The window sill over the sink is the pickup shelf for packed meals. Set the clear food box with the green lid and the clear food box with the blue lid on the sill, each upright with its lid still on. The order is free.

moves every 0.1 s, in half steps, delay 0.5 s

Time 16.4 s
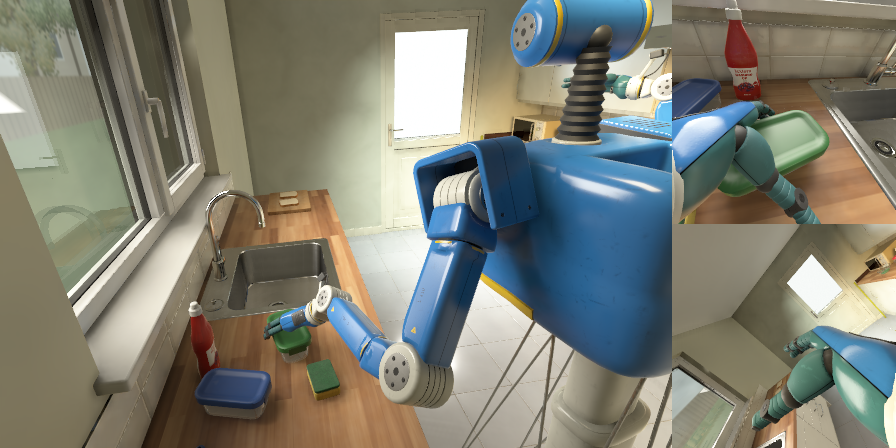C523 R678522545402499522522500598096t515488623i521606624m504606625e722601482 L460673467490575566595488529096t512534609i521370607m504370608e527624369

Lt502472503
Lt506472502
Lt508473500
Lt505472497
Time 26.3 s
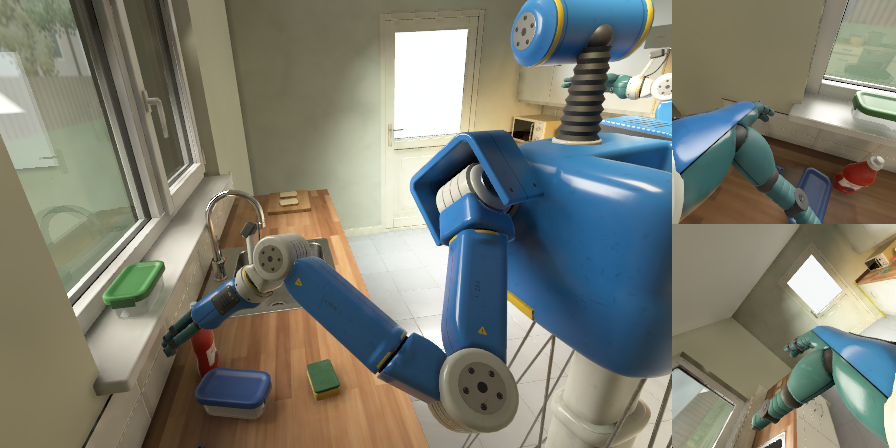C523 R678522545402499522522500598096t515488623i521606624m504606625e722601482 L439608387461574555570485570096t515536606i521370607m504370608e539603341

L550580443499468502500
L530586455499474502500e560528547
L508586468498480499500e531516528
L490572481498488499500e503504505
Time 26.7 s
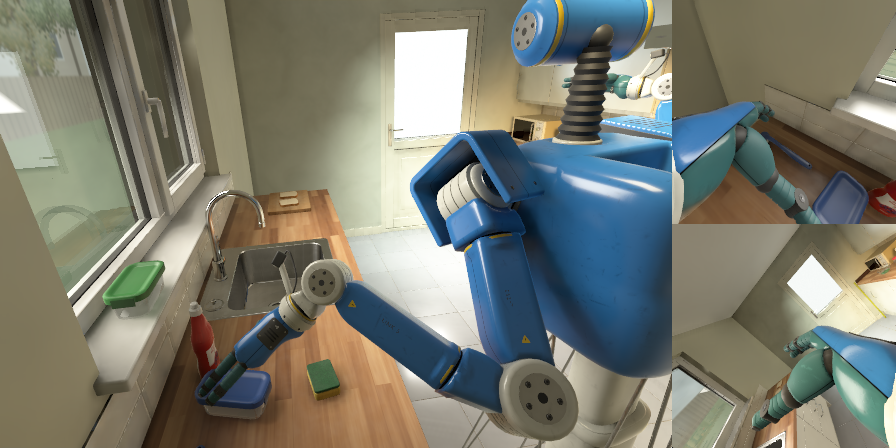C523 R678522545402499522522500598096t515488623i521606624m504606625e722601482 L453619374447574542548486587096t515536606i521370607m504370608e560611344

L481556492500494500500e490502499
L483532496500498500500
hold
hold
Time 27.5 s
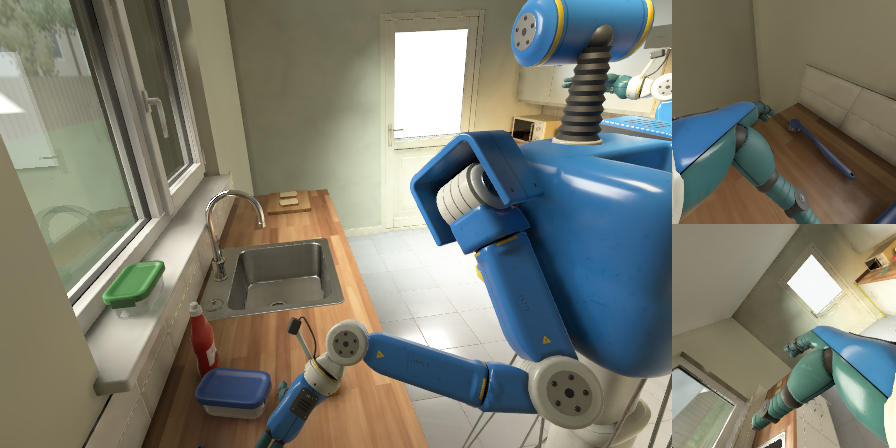C523 R678522545402499522522500598096t515488623i521606624m504606625e722601482 L460645361438573527526487596096t515536606i521370607m504370608e577619355

L497500500
hold
hold
hold
B503499500
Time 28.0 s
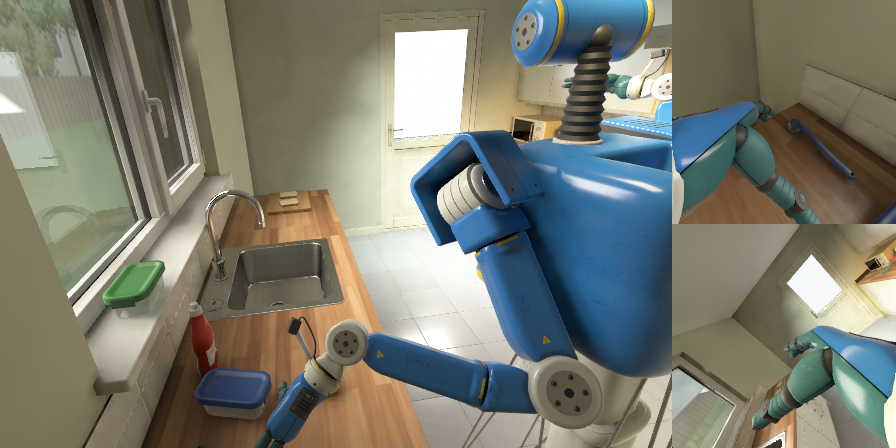C523 R679522545402499522522500598096t515488623i521606624m504606625e722601482 L460645361438574527526487596096t515536606i521370607m504370608e577619355

B513497500
B527494500
B540492500
B549490500
B556488500
B558487500
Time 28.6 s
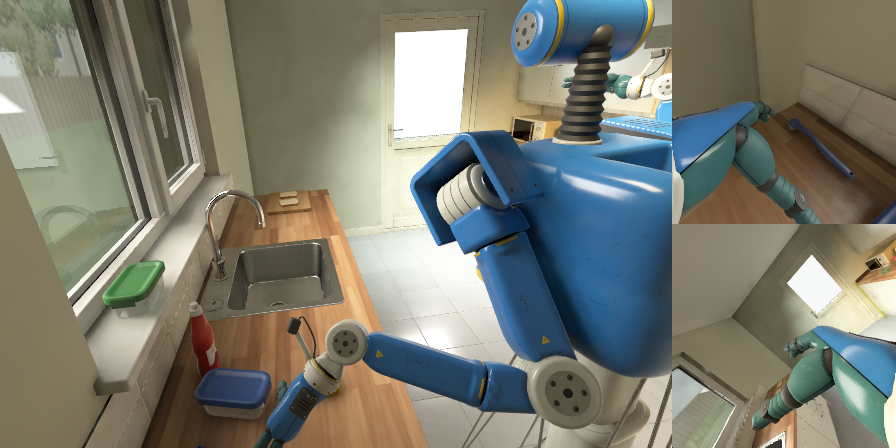C523 R679521545402499522522500598096t515488623i521606624m504606625e722601482 L460645362438573527526487596096t515536606i521370607m504370608e577619355

B557488500
B551490500
B542491500
B531493500
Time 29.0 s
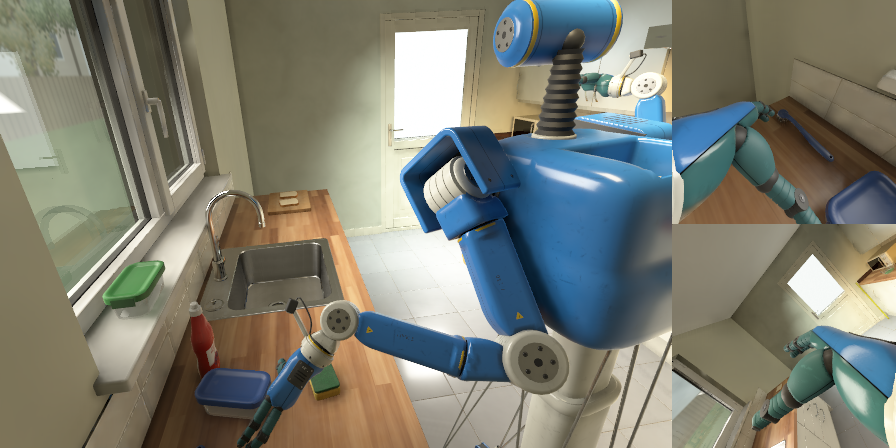C523 R675521563402499522522500598096t515488623i521606624m504606625e719601498 L456646380438574527526487596096t515536606i521370607m504370608e574619371

B517497500
hold
hold
hold
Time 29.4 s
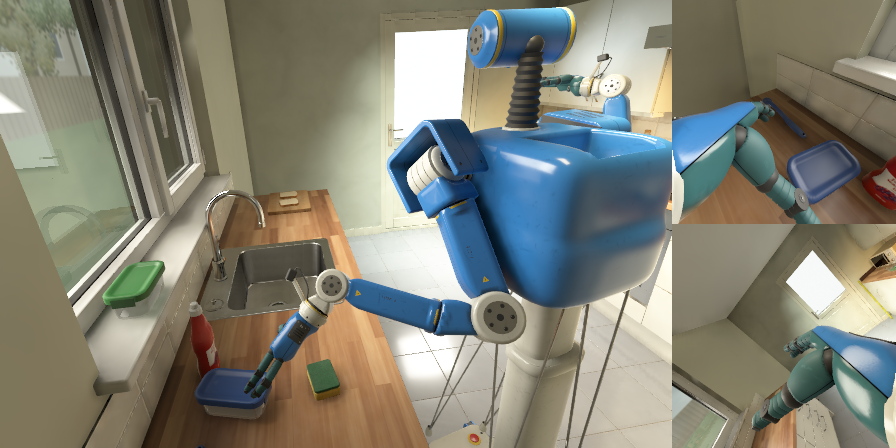C523 R672522590402499522522501598096t515488623i521606624m504606625e716601523 L453645406438574526526488596096t515536606i521370607m504370608e570619396

hold
hold
hold
hold
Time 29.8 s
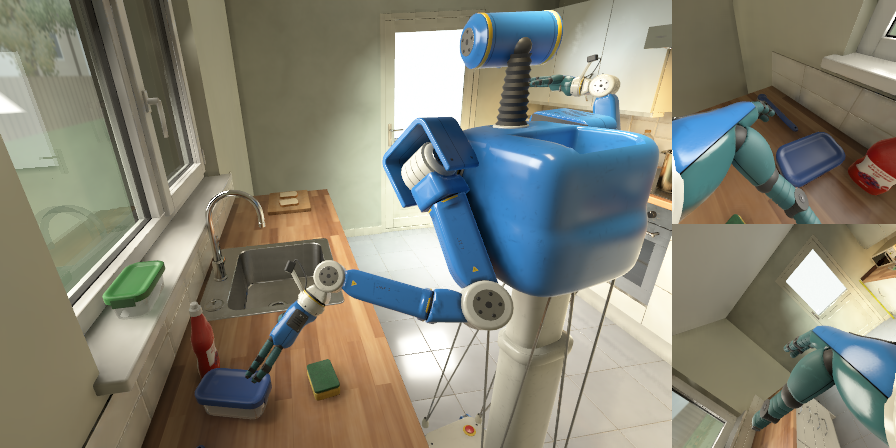C523 R671522596402499522522501598096t515488623i521606624m504606625e714601532 L452645412438574526525487596096t515536606i521370607m504370608e569619405

hold
hold
hold
hold
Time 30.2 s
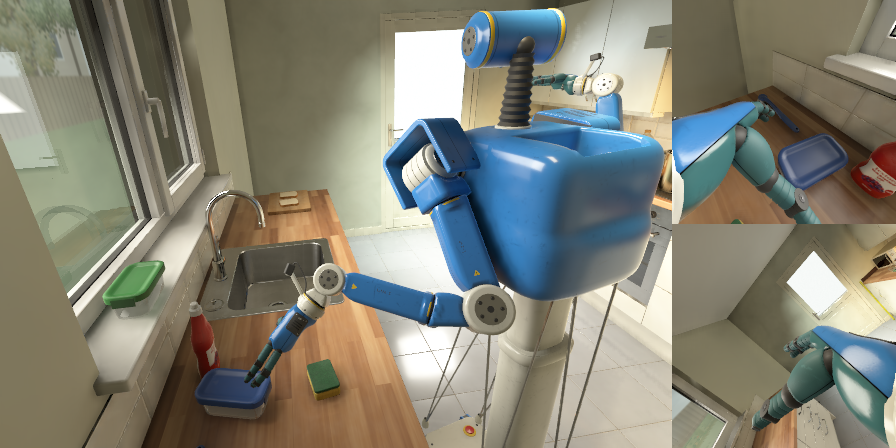C523 R671521594402499522522500598096t515488623i521606624m504606625e714601532 L452645411438574527526487596096t515536606i521370607m504370608e569619405

L482518503
L465536505
L449556505
L441564505
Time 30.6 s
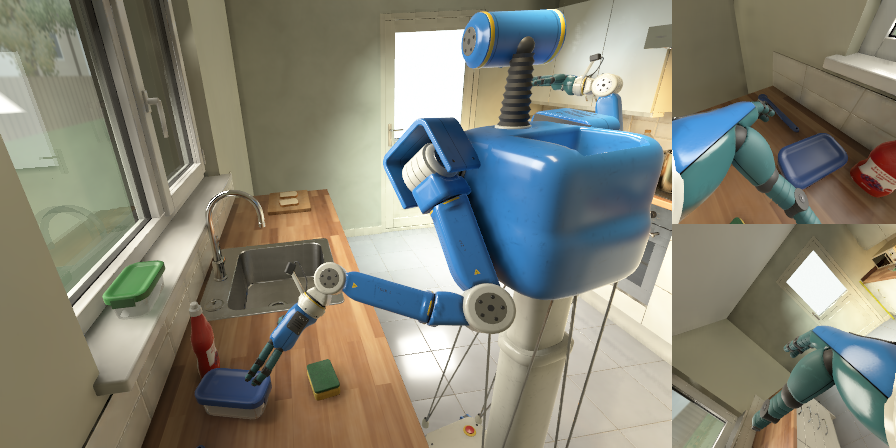C523 R671522594402499522522500598096t515488623i521606624m504606625e714601532 L452645411438574527526487596096t515536606i521370607m504370608e569619405

L437572507e444524521
L437570510
L440566513
L448560519
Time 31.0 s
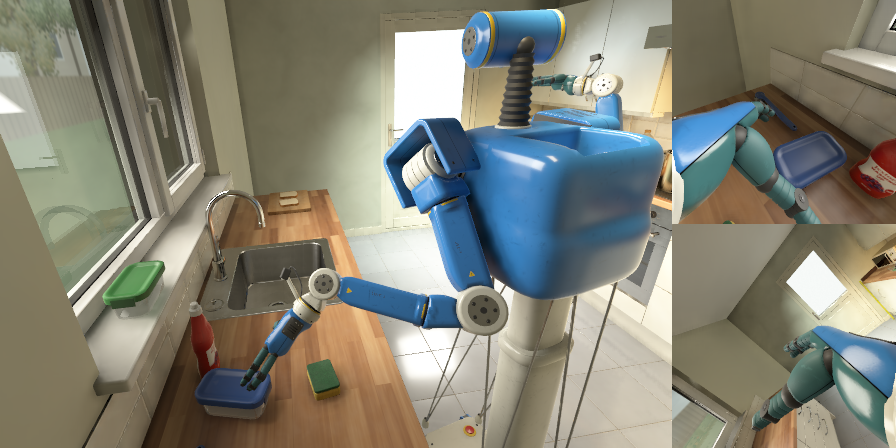C523 R671522595402499522522500598096t515488623i521606624m504606625e714601532 L448650412438574527526487596096t515536606i521370607m504370608e566621406

L461546519
L472532518
L487516510
hold
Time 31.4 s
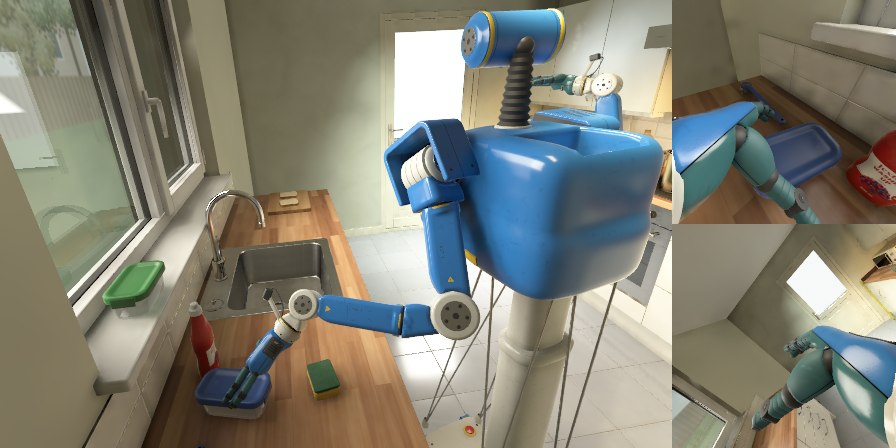C523 R671522594402499522522500598096t515488623i521606624m504606625e714601532 L435665413438574527526487596096t515536606i521370607m504370608e555626410

hold
hold
hold
Lt494496504
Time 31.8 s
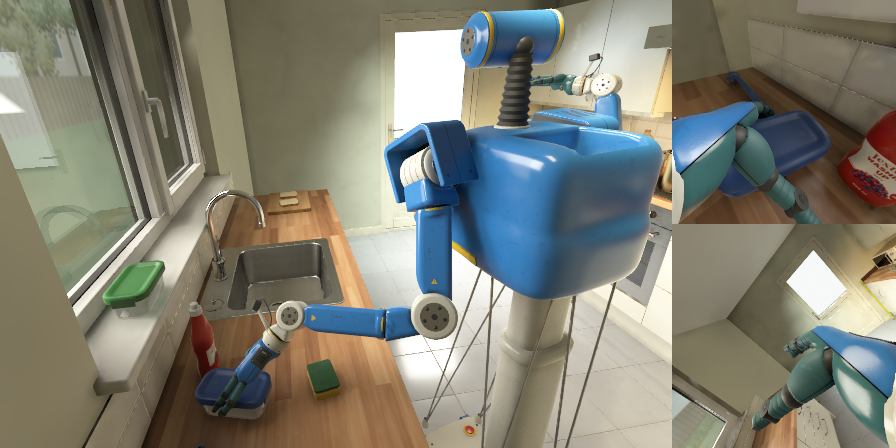C523 R670522594402499522522500598096t515488623i521606624m504606625e714601532 L428673417438574527526487596096t515536606i521370607m504370608e547630416

Lt493489510
Lt494482513
Lt493486508
Lt491477508
Lt493471507
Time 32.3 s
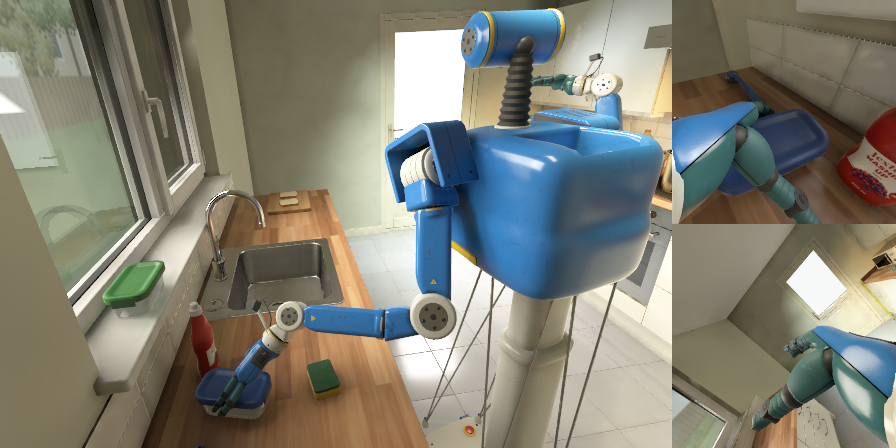C523 R671522594402499522522500598096t515488623i521606624m504606625e714601532 L427674417438574527526487596096t515536606i521370607m504370608e546630417

Lt497471506
Lt502472504
Lt505472502
Lt507472500
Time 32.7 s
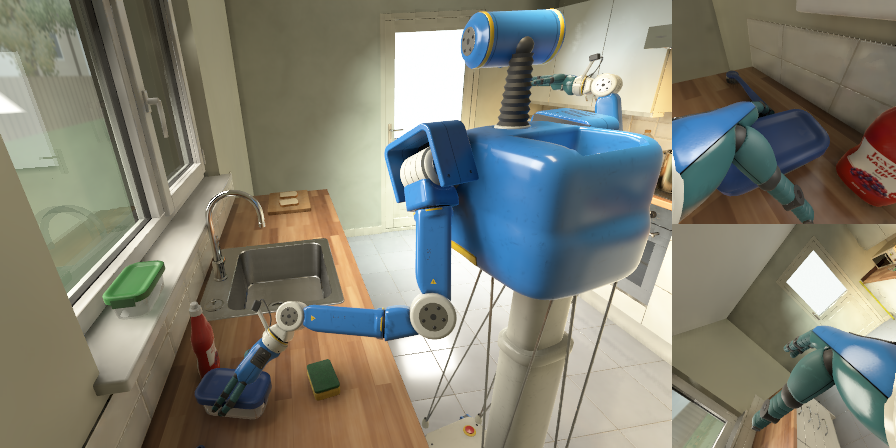C523 R671522594402499522522500598096t515488623i521606624m504606625e714601532 L427674418438574527526487596096t507521618i521370607m504370608e546630417

Lt506472498
L498500499t503472496
Lt502473495i500505504
Lt500474494i500507505m500504503
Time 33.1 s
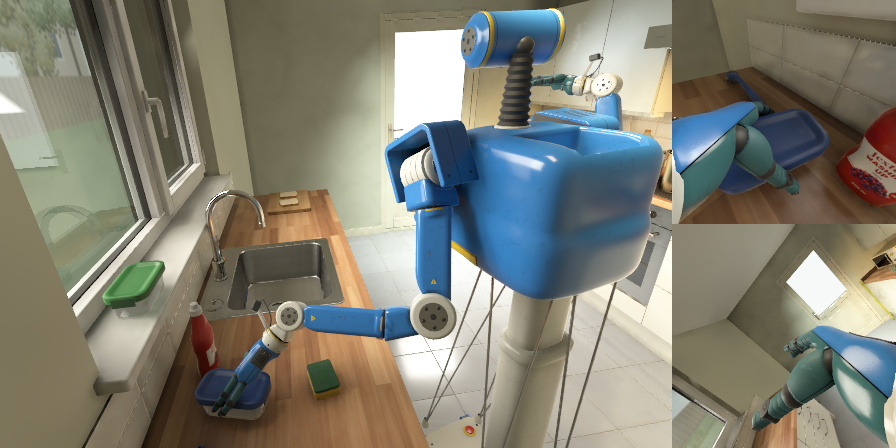C523 R671522594402499522522500598096t515488623i521606624m504606625e714601532 L427674418438574527526487596096t501491625i521370607m504370608e546630417

L498492499t498478495
L498478499t497484497
L498456499e500490482
L501434498e498484475
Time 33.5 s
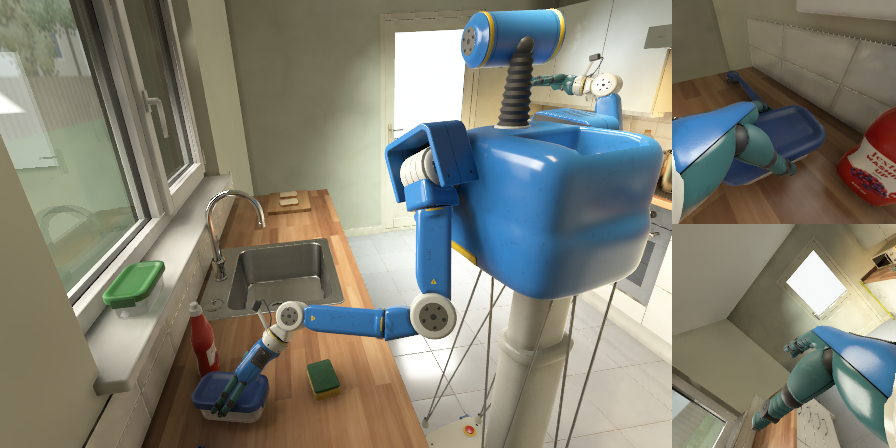C523 R671522594402499522522500598096t515488623i521606624m504606625e714601532 L427674418438574527525487596092t506472626i522364602m504366606e546630417

L501420498e495482472
L501422498
L498438499
L498466499
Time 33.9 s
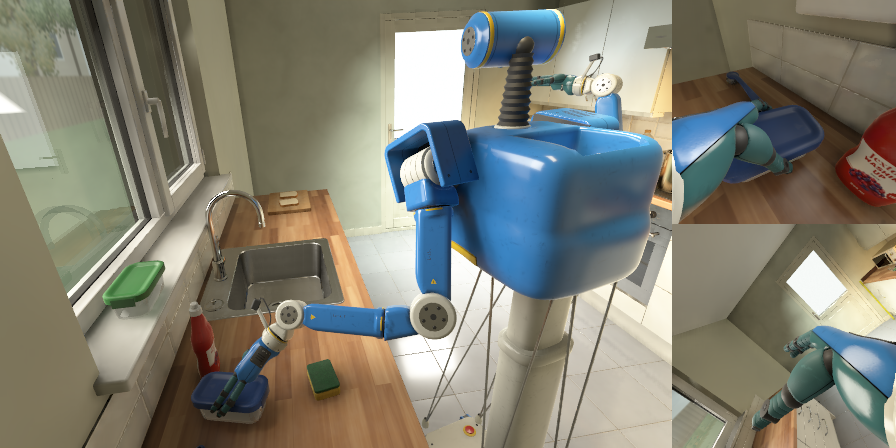C523 R671522594402499522522500598096t515488623i521606624m504606625e714601532 L427672418438574527525487596092t501470625i523363601m504363604e546630416

hold
hold
hold
hold
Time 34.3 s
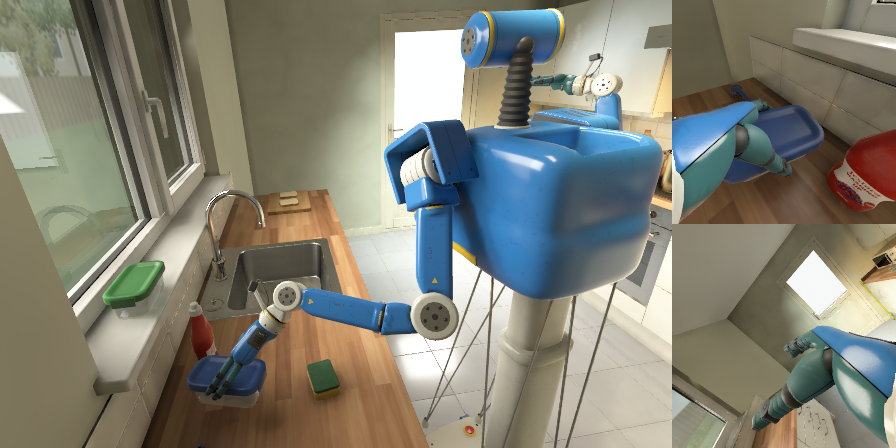C523 R671522594402499522522500598096t515488623i521606624m504606625e714601532 L427660418438574527525487596093t499471625i523363601m504363605e545627411

hold
hold
L501498498
hold
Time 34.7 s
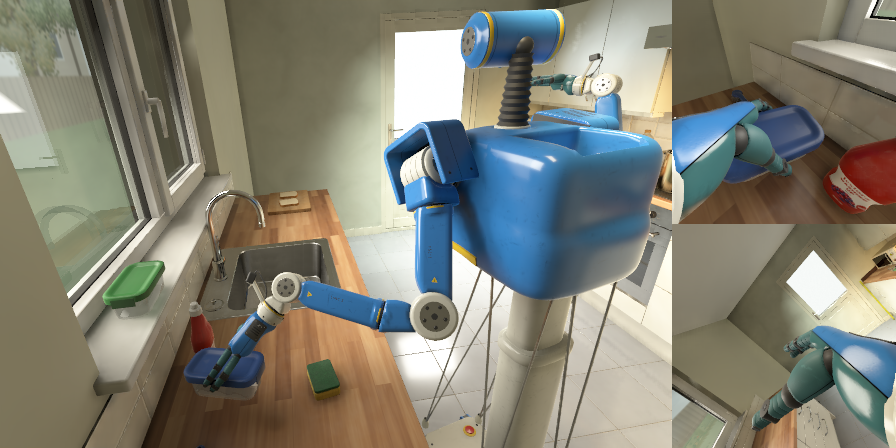C523 R671522594402499522522500598096t515488623i521606624m504606625e714601532 L427654418438574527526487596093t499471625i523363601m504363605e545626410

hold
L499476504500502500500
L498450509500506500500
L494426513500510500500e481478473
L492412516498514499500e474470465
L489400519500520500500e467464462
L489394522500524500500e464460459
L488392527501526498500e458456460
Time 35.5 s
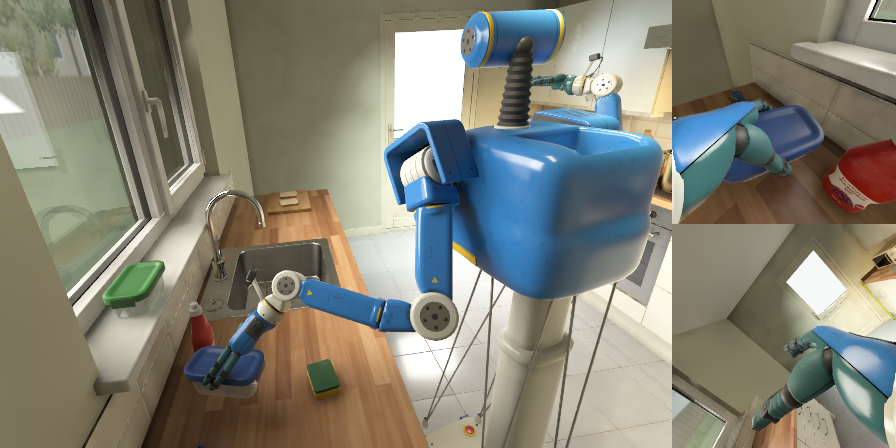C523 R671522594402499522522500598096t515488623i521606624m504606625e714601532 L427651418438573527526487596093t499471625i523363601m504363605e545626410

L486394530501528498500e454452464
L483394533500530500500e450448469
L483396536500532500500e446448474
L481398541500532500500e441448480
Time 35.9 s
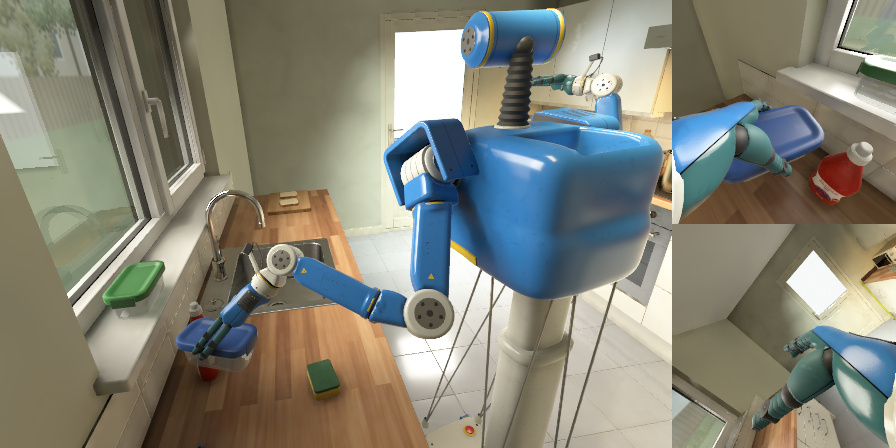C523 R671522594402499522522500598096t515488623i521606624m504606625e714601532 L426636422441574533535487593093t499471625i523363601m504363605e540620404

L478402545500532500500e438448487
L475406555500534500500e433446496
L472412562500536500500
L470424574500536500500
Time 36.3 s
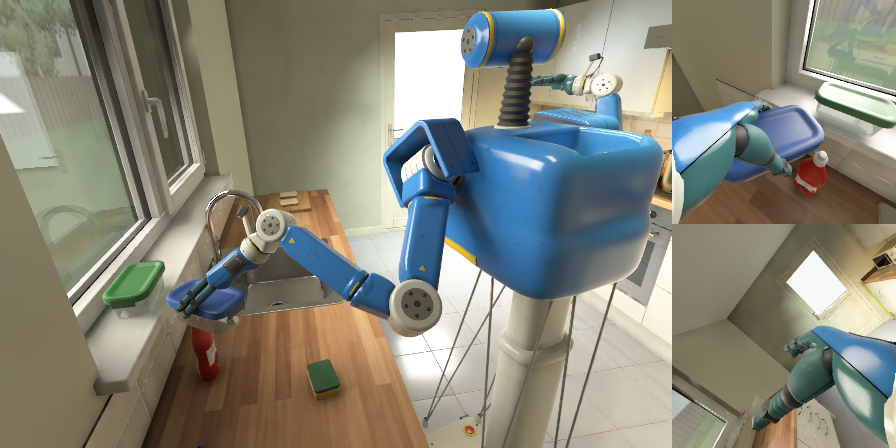C523 R671522594402499522522500598096t515488623i521606624m504606625e714601532 L423614428449574544552486584093t499471625i523363601m504363605e531611396

L466440581500534500500
L463464591501534498500
L461488597501534498500
L461512597500532500500e448482537
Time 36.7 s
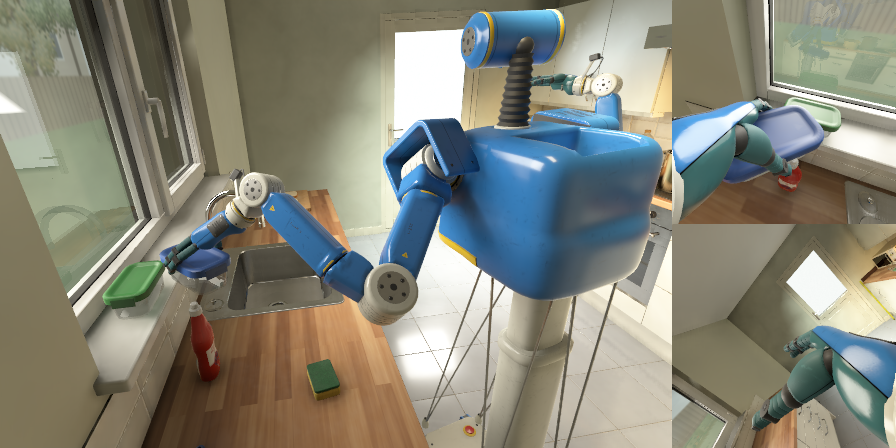C523 R671521594402499522522500598096t515488623i521606624m504606625e714601532 L419593440462574556572486568093t499471625i523363601m504363605e518600394

L460528594502530501500
L457538589502530501500
L453542588502530501500
L446544583502526501500
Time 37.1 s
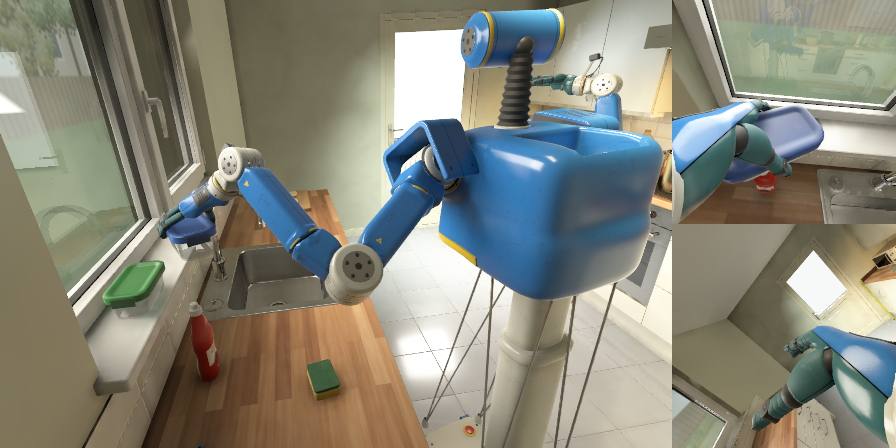C523 R670522594402499522522500598096t515488623i521606624m504606625e714601532 L412583458478574563587485547093t499471625i523363601m504363605e503591398

L440546578500524500500
L431548567500522500500
L424546557500520503500
L420544540500514503500
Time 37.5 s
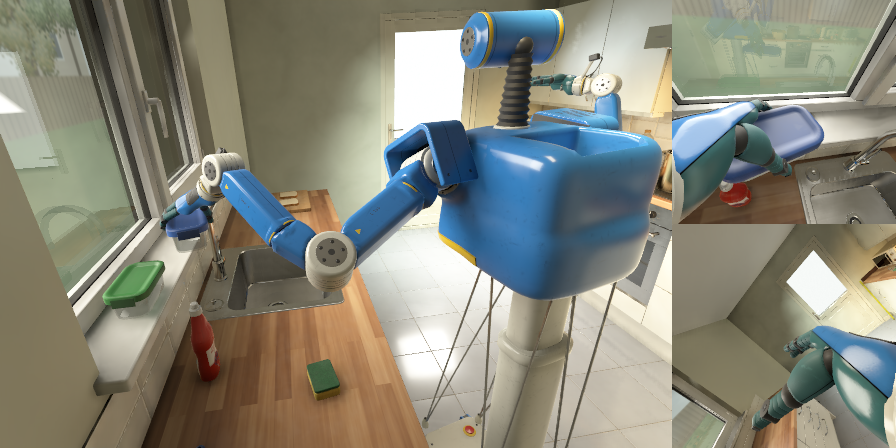C523 R670522594402499522522500598096t515488623i521606624m504606625e714601532 L404589477494574567595484527093t499471625i523363601m504363605e493589407

L423538524502508501500
L435528509
L450520500
L473510495
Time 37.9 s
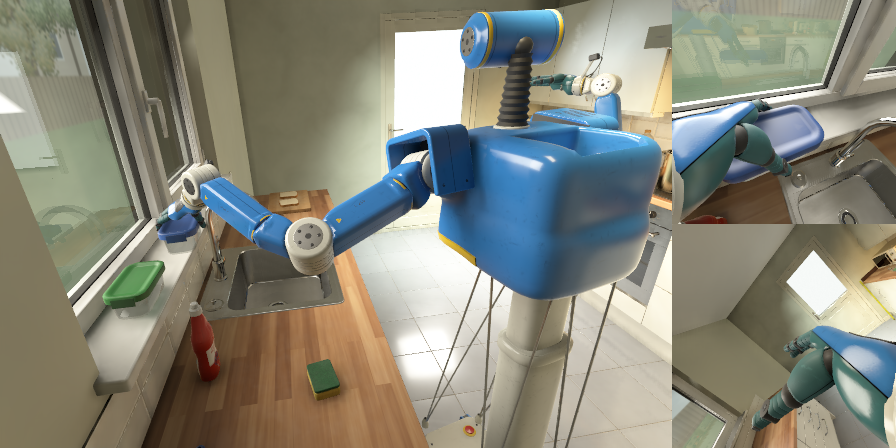C523 R670522594402499522522500598096t515488623i521606624m504606625e714601532 L391599493506574567598483509093t499471625i523363601m504363605e482587421

hold
L504496495499500502500
L505496497499500502500
hold
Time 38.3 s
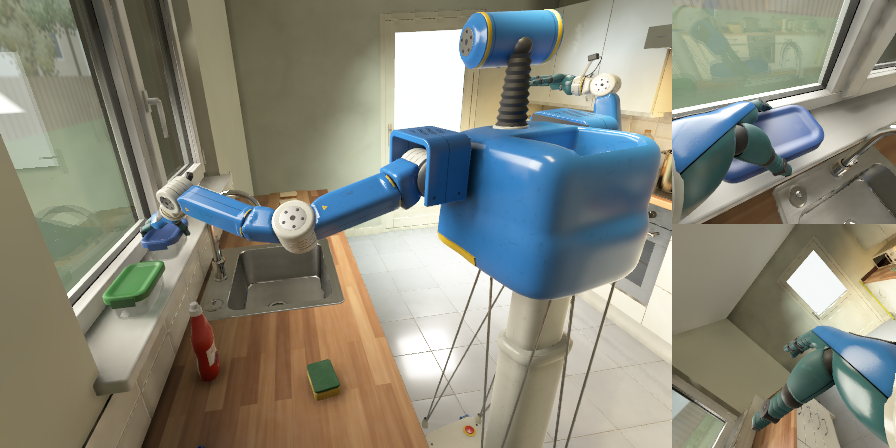C523 R670522595402499522522500598096t515488623i521606624m504606625e714601532 L376606498510573567599483503093t499471625i523363601m504363605e474583438

hold
hold
L506494499
hold
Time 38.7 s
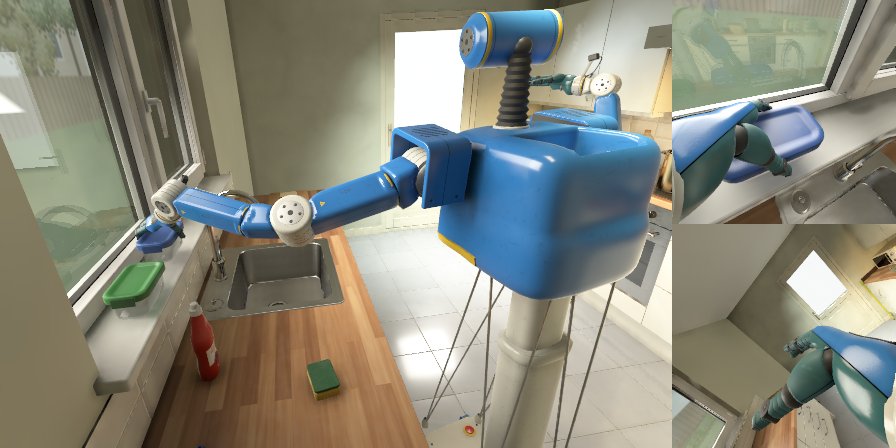C523 R670522594402499522522500598096t515488623i521606624m504606625e714601532 L373607497510573567599484503093t499471625i523363601m504363605e472581443

hold
L504494498
hold
hold
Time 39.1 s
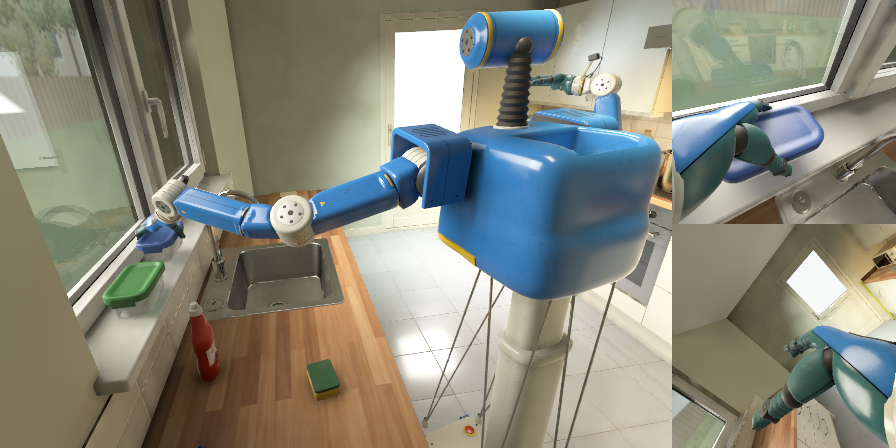C523 R670522594402499522522500598096t515488623i521606624m504606625e714601532 L373608497510574567599484504093t499471625i523363601m504363605e472581442

hold
L501500498
L501504498
L500506497499500502500
L500506497
L501506498500498503500
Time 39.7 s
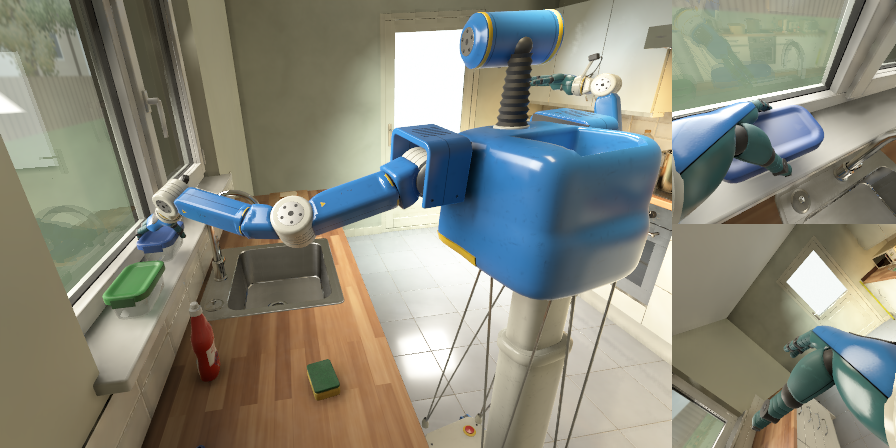C523 R670522594402499522522500598096t515488623i521606624m504606625e714601532 L374607497510574567599484504093t499471625i523363601m504363605e473581442

L503508500500498503500
L503508500499498502500
L503508497
L503506497499500502500
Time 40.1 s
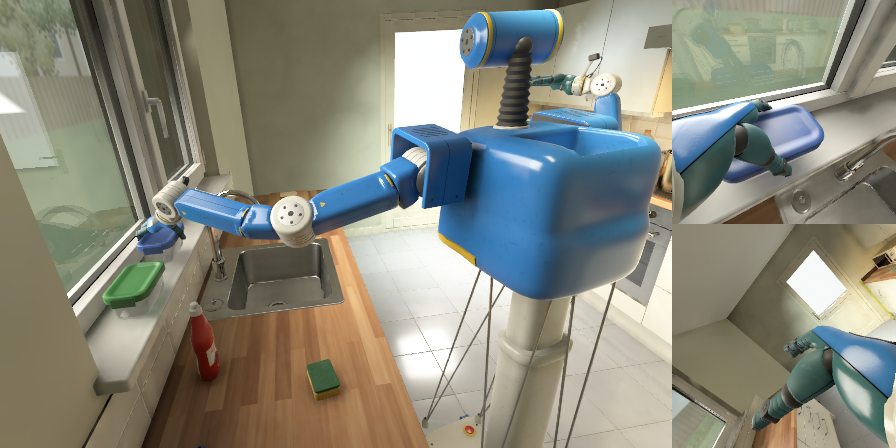C523 R670522594402499522522500598096t515488623i521606624m504606625e714601532 L373609497509574567599484504093t499471625i523363601m504363605e472582443

L504506498
L503506500
L504508498
L504510498
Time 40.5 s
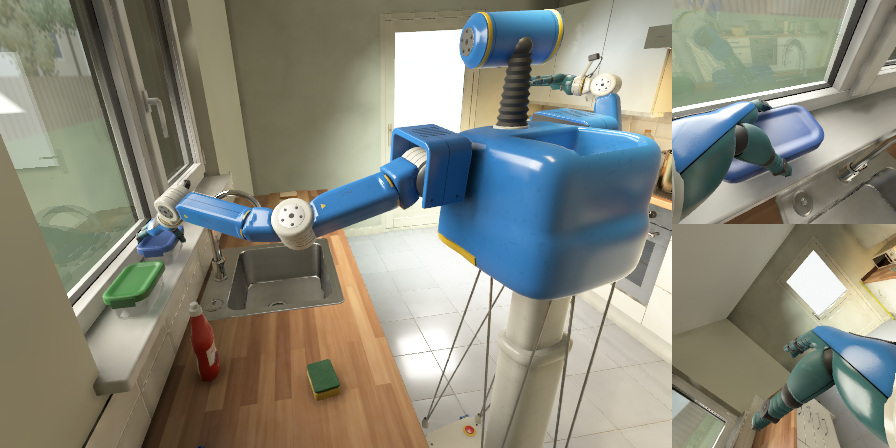C523 R670522594402499522522500598096t515488623i521606624m504606625e714601532 L373611497508574566599485505093t499471625i523363601m504363605e473583443

L501494498
L501494498
hold
hold
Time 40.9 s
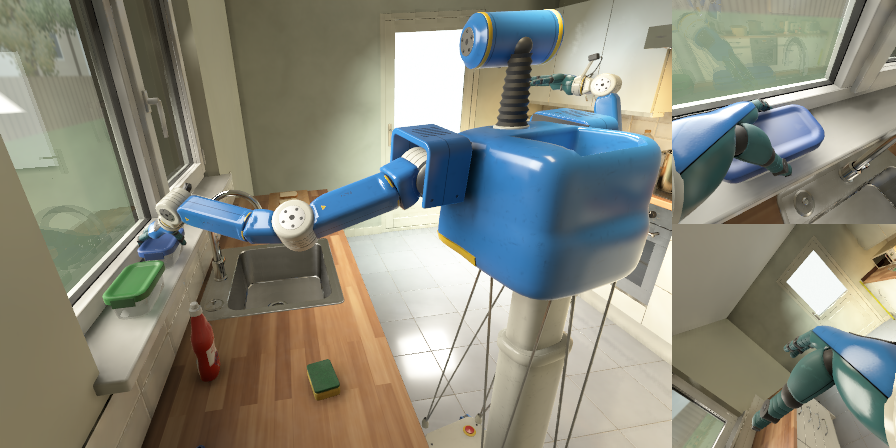C523 R670522594402499522522500598096t515488623i521606624m504606625e714601532 L373613497508575566599486505093t499471625i523363601m504363605e473584443

hold
hold
Lt501490499i499504504m500504503
Lt500499500i500500501m500501500
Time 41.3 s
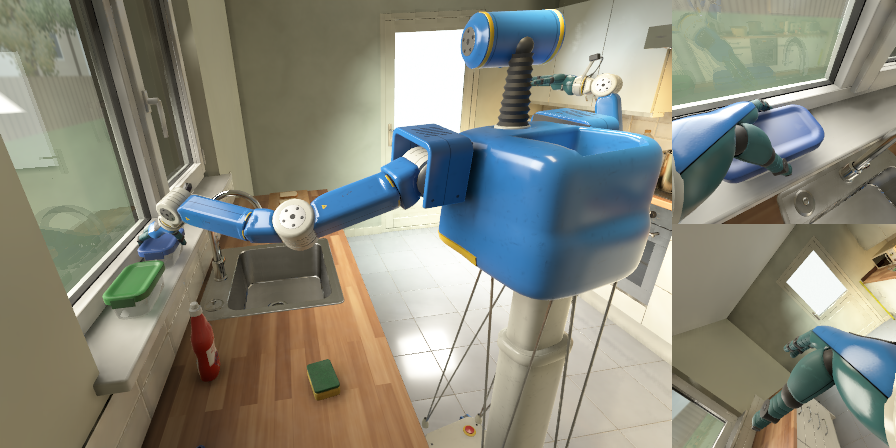C523 R670522594402499522522500598096t515488623i521606624m504606625e714601532 L373613497507575566599486505093t500471625i523363601m505363605e473584443

Lt500502500i500501500m500501500
Lt500503499i500501500m500501500
Lt502511499i500503502m500502502
Lt508527496i499505504m500504503
L498486496t508536497i498506505m500504503
L496474492t509541492m500504502
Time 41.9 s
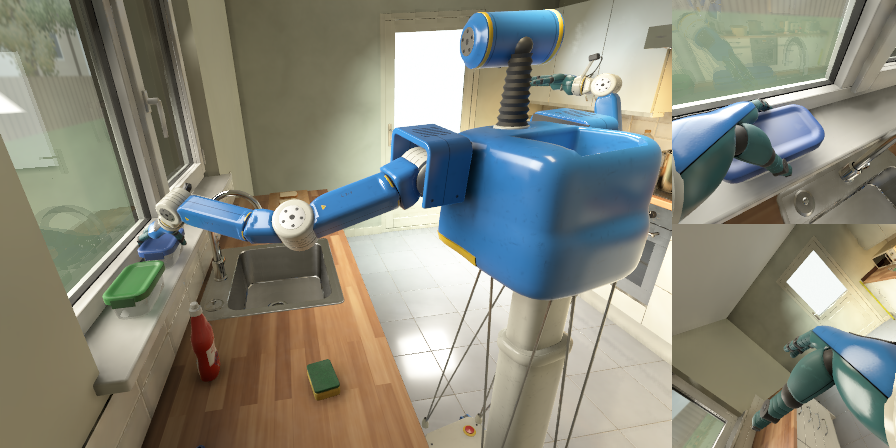C523 R670522594402499522522500598096t515488623i521606624m504606625e714601532 L373613497508575566599486505094t499472625i523362601m505363605e473584443

L497456487t509542482
L504442483t505528484i500502501
L516424487t503515489i500501501
L534414500t502504495m500501501
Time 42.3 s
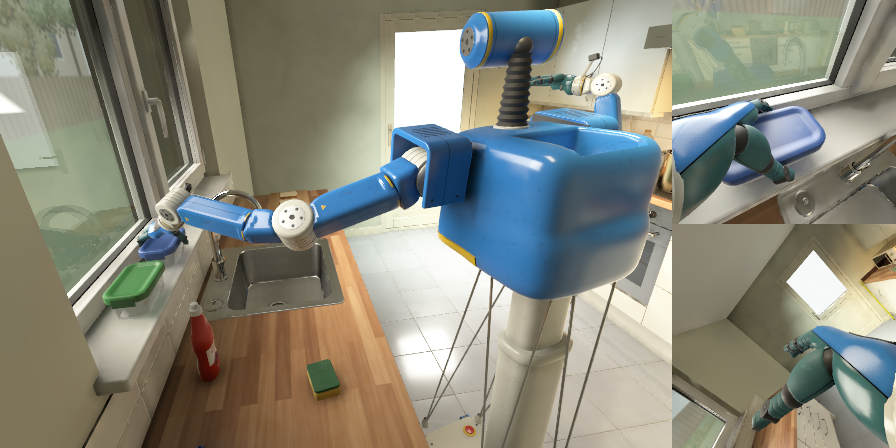C523 R670522594402499522522500598096t515488623i521606624m504606625e714601532 L373613497507575566599486505096t502483625i523365602m505365606e473584443

L555420525
L572434547500500500500
L579446561
L578454565
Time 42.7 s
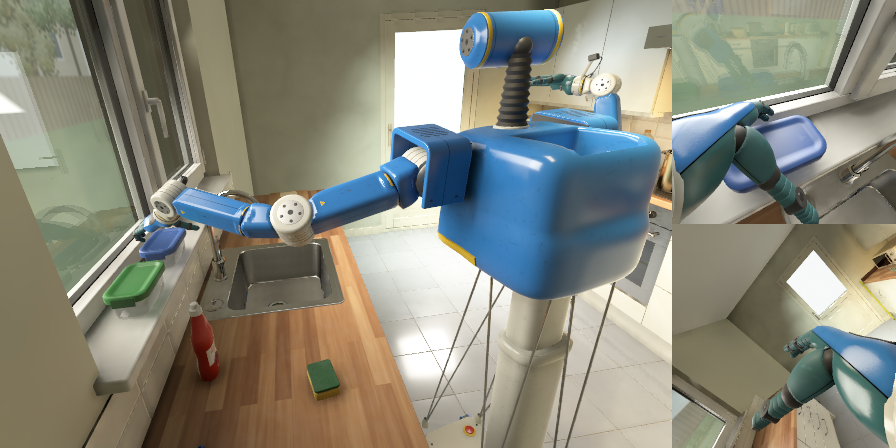C523 R670522595402499522522500598096t515488623i521606624m504606625e714601532 L372606495507575566599486505096t513533611i521369606m505369607e472580442

L571460562
L563466553e501492493
L549472541
L537480528
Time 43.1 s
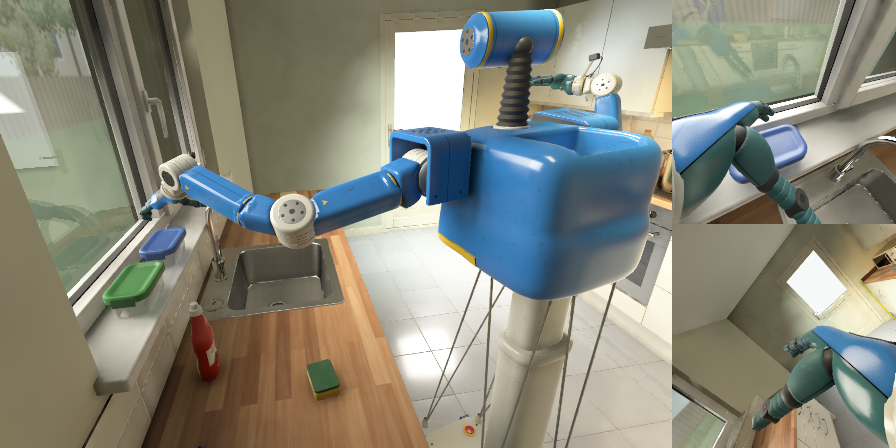C523 R670521594402499522522500598096t515488623i521606624m504606625e714601532 L381591500507575566599486505096t515536606i521370607m505370608e474578434

L521488515
hold
hold
hold
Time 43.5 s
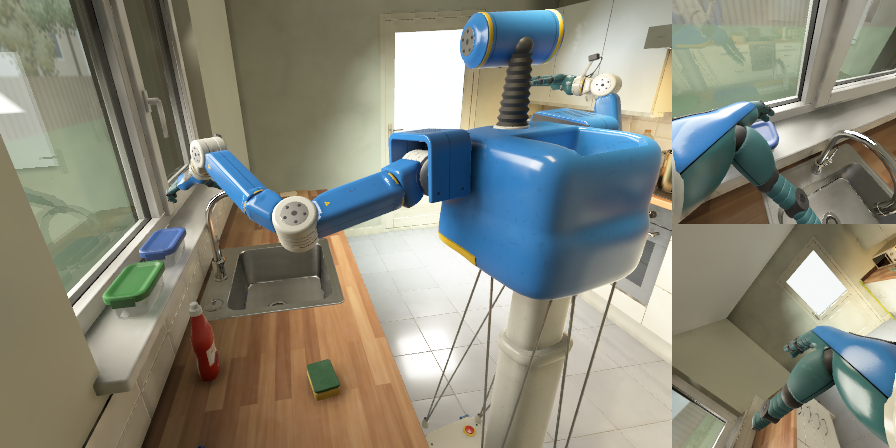C523 R670522595402499522522500598096t515488623i521606624m504606625e714601532 L396583513507575566599486506096t515536606i521370607m505370608e475578431

hold
L503496497
L501496496
L501496496
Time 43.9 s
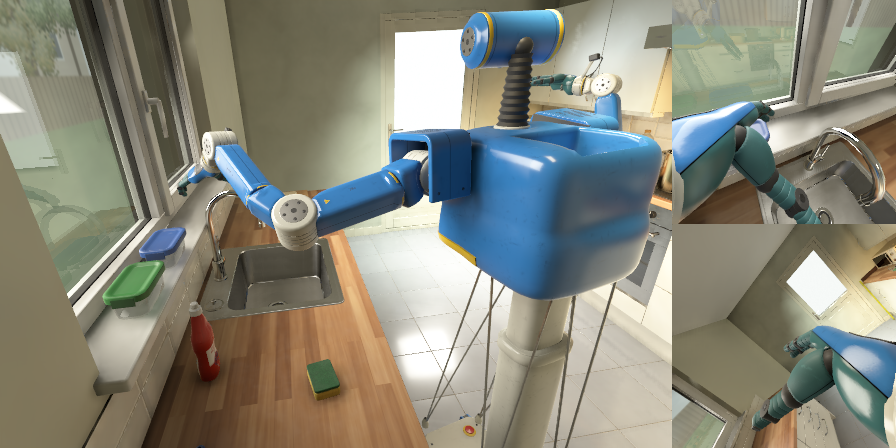C523 R670522594402499522522500598096t515488623i521606624m504606625e714601532 L401581517507575566599486505096t515536606i521370607m505370608e475577431

hold
L503496497
hold
hold
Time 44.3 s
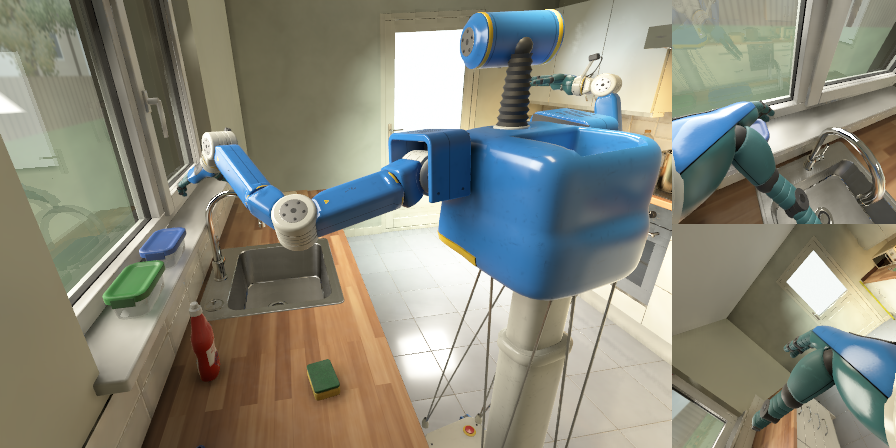C523 R670522594402499522522500598096t515488623i521606624m504606625e714601532 L400581517507575566599486505096t515536606i521370607m505370608e475577431

hold
hold
hold
hold
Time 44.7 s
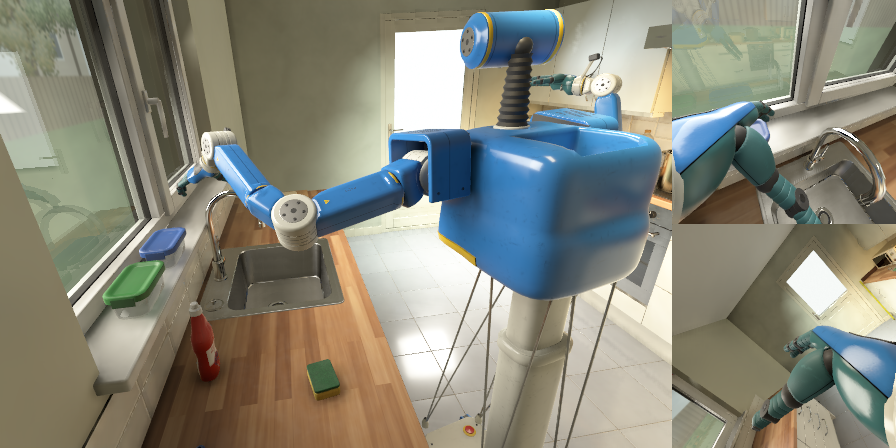C523 R670522594402499522522500598096t515488623i521606624m504606625e714601532 L400581516507575566599486505096t515536606i521370607m505370608e475577431

hold
hold
hold
hold
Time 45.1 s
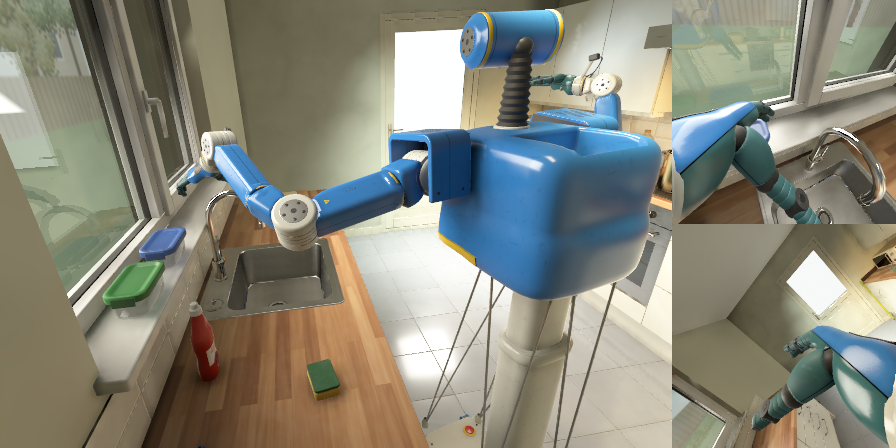C523 R670522594402499522522500598096t515488623i521606624m504606625e714601532 L400581516507575566599486505096t515536606i521370607m505370608e475577431

done
